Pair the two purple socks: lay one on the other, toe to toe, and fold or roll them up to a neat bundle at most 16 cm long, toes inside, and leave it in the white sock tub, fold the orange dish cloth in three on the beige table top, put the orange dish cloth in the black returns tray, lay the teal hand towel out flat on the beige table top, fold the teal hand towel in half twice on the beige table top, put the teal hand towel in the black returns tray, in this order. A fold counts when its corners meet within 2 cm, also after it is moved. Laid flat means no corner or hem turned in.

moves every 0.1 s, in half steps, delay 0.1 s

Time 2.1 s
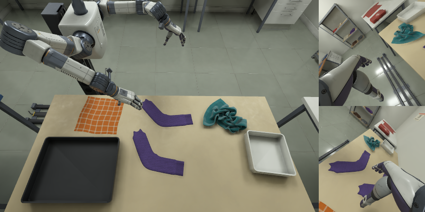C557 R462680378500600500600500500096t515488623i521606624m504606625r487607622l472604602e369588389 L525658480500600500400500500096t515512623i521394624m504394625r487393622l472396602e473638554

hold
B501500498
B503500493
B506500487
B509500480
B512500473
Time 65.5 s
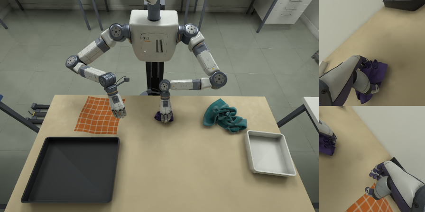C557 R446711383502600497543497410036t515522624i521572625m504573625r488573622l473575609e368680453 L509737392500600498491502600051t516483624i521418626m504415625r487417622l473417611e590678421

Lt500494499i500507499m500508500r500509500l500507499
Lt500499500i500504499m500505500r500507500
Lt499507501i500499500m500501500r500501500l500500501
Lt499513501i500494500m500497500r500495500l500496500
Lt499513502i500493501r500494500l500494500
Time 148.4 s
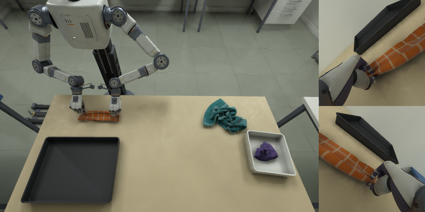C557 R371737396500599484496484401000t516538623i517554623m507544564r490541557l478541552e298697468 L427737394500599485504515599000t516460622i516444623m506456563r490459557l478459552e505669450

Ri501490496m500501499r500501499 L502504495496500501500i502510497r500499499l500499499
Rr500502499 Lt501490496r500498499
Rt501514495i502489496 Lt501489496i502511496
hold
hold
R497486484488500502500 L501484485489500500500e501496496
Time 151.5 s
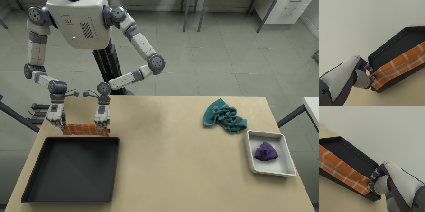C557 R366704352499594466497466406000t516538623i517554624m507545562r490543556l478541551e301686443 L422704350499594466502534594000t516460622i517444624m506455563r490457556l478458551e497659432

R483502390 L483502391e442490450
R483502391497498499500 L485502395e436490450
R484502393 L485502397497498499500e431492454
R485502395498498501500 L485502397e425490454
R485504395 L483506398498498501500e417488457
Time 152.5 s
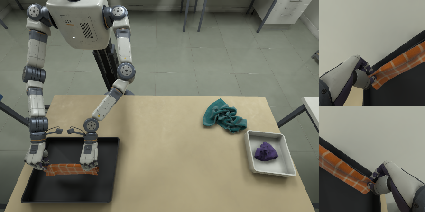C557 R358713298500593463500463407000t516538623i517554624m507545562r490543556l478541551e327666415 L415713299500593463500537593000t516460622i517444624m506455563r490457556l478458551e453656410

R501558515501500502500 L500558513502500499500
R499546540506500500500 L499546539506500500500
R499540551513500500500 L500536549511500500500
R500536549515500501500 L501536551515500499500
R501534546517500500500 L501536546517500500500e526506508
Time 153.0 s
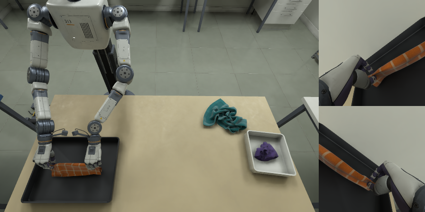C557 R358724306500595468500468405000t516538623i517554624m507545562r490543556l478541551e326671419 L415724306500595468500532595000t516460622i517444624m506455563r490457556l478458551e454661413

R501536544519500500500 L501538544519500500500e521502505
R500536542519500500500 L500534542519500500500
R499534539519500500500 L499534540521500499500
R500528532522500501500 L500528532522500501500
R501522521523500500500e502486489 L499522522523500500500
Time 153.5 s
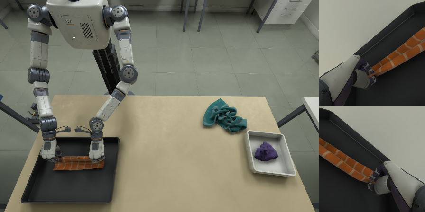C557 R358734318500599484500484401000t516538623i517554624m507545562r490543556l478541551e322675423 L415733318500599484500516599000t516460622i517444624m506455563r490457556l478458551e459663415

R501512510516498499500e502486489 L500512511515500501500
L499504503506500500500
hold
hold
hold
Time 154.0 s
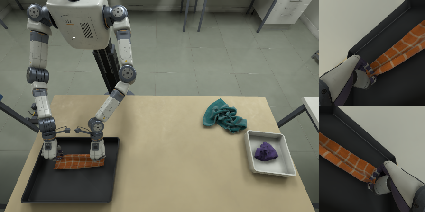C557 R359736320501600493501493400000t516538623i517554624m507545562r490543556l478541551e323673421 L415736320500600493500507600000t516460622i517444624m506455563r490457556l478458551e457662414

R500500500503502501500 L500500500503500501500
R500498500 L501498502504500501500
R499498498503500501500t500510497i501493498m500500502r500499502l500500501 L501496504t500490497i501510497
R499498498502500499500t499501499i499502500m500499507r500499504l500499503 L501496504502500499500t500491497i501509497
R499498498504500499500t499495501i499507502m500500507r500497507l501498507 L501498504t500495498i501506498m500500502r500501502l500501501
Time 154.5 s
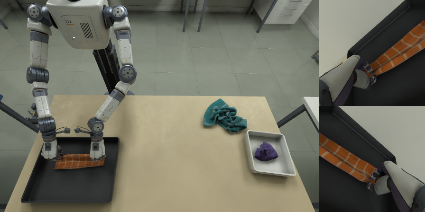C557 R358735320500600495500495400000t516538624i517554624m507545564r490543557l478541552e323673421 L415735321500600495500505600000t516460623i516444624m506455563r490457556l478458551e458662414

Rt499491501i499510502m499499509r500498507 L499500503502500499500t500504500i500497500m500501504r500501504l501502505
R499500498t499491501i499510501r500499505 L499502503t499510501i499492501m500501509r500503507l500501506
Rt500493500i499507500l500500502 L499500503503500501500t499512502i498489502m500501506r500502507l501502507
R499500498502500499500t500497500m500500501r500500502 L499500504r500501505
R501500497503500501500t500497500i499503500 L501498504502500499500t500507501i500494501m500500502
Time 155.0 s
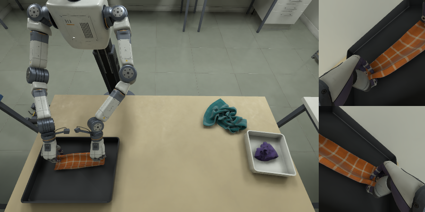C557 R358735320500600496500496400012t515528624i515566625m506543574r490540565l479539559e324672420 L415735322500600497500503600010t515471624i515435625m507457570r490460564l478461558e458662414

R501500497503500501500i500502500 L501500504502500499500i500496500m500500502r500500502
Rt500496500i500504500 L499500504t500504500m500500502r500500501
R499498498502500499500 L499500504502500499500t500504500i500497500m500500502
Rt500495500i500505500 L499500504t500504500i500496500
R499500498502500499500 L499500503503500501500t500504500i500495500
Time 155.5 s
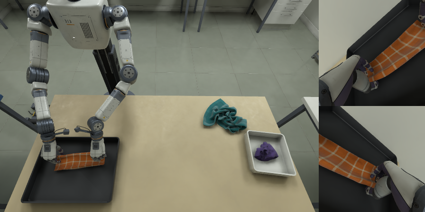C557 R358735319500600498500498400018t515524624i515570625m506544574r490540566l478539559e325671419 L415735323500600498500502600020t515478625i515429626m507457573r490460566l479461559e459662414

Rt500495500i500504500 L499500504503500501500t500504500
R502500499502500499500 Lt500504500i500496500
R502500499 L501500504502500499500
hold
hold
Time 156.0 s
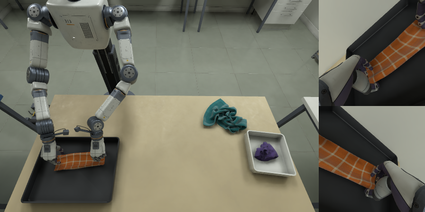C557 R359735319501600500500500400026t515518624i515575625m506544574r490540566l478539559e326670418 L415735324500600500500500600028t515483625i515423626m507457574r490460566l479461559e459662414

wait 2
R498490501 L500490500
R498480501t500499500i499501500 L500480500
R500468500 L500466500
R502460499t500498500i500502500 L500458500
R500450500 L500450500
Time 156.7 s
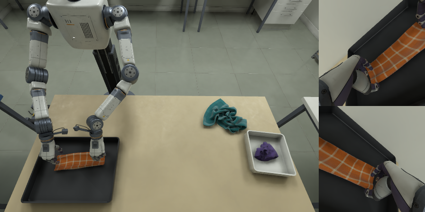C557 R359731319501600500500500400027t515518624i515575625m506544574r490540566l478539559e324670418 L415731324500600500500500600028t515483625i515423626m507457574r490460566l479461559e461660414

R498448501 L500448500e521474493
R500464500 L500464500
R499486498 L498488501
hold
hold
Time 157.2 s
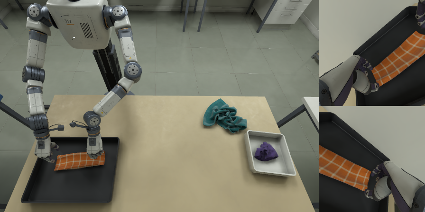C557 R358722319500600499500499400029t515516624i515577625m506544574r490540566l478539559e321669418 L415721324500600500500500600028t515483625i515423626m507457574r490460566l479461559e465656413

R500512517506496500500t501502500i500499500
R499522534511494500500t501506499i501494499m500500499r500500499
R499528539513492502500t500501500i500499500m500500501r500500499
R500528532511494500500t500506499i500494499m500500499
R501532521506496500500t500499500i500501500m500500501r500500501
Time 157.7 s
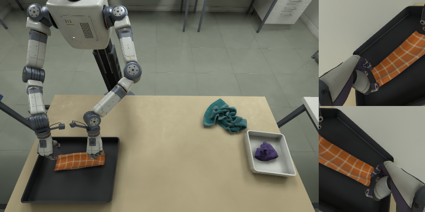C557 R358725324500600506504506400023t515520624i516573625m506543574r490540566l478539559e319671420 L415721324500600500500500600028t515483625i515423626m507457574r490460566l479461559e465656413

R501530508t500505500i500495500m500500499r500500499
R501530502t500498501i500502501m500500501r500500501
R500528500
R500518494
R502506487i499501500
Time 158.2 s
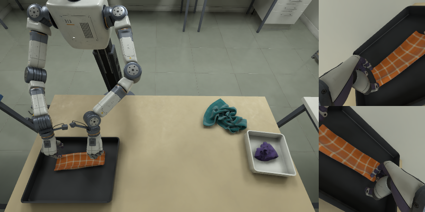C557 R358733327500600508505508400022t515521624i516573626m506543574r490540566l478539559e320673421 L415722324500600500500500600028t515483625i515423626m507457574r490460566l479461559e465656413

R502500480t500499500
R502500480
R504500482
R503500484
R501500491
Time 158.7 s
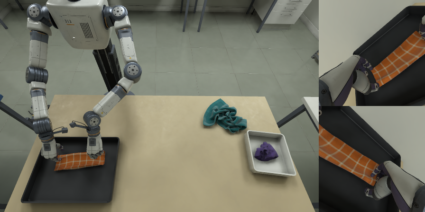C557 R359734323500600508505508401024t515519624i515574626m506543575r490540566l478539559e325670418 L415722324500600500500500600028t515483625i515423626m507457574r490460566l479461559e465656413

hold
R499500498
hold
hold
R500476500 L500494513
R499450504 L501488527
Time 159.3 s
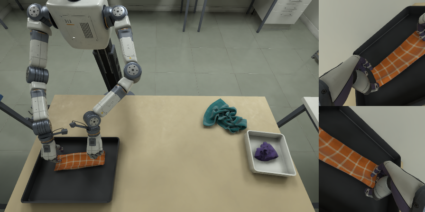C557 R359734322500600508505508401024t515519624i515574626m506543575r490540566l478539559e326668417 L415721324500600500500500600028t515483625i515423626m507457574r490460566l479461559e466656413

R500434519e453500506 L500480542
R500434542 L500476555
R498440568 L500472566
R499448587 L499470570
R500458585 L499472564
